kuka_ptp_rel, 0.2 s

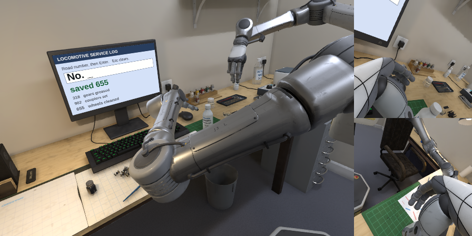R joints 97 54 -98 90 -35 60 101, 558 -55 263, 0 0 -100, -40 92 0, 45, tips 14 20 134, 26 82 135, 7 82 135, -11 44 71. L joints 31 56 -33 108 92 -32 45, 651 158 166, -13 -90 -42, -99 14 0, 85, tips 10 0 134, 25 -101 135, 7 -102 135, -11 -101 132. Torso joints 675. Camera -21 658 505, 76 -48 -44, -56 -83 -8

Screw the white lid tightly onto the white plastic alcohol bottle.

END
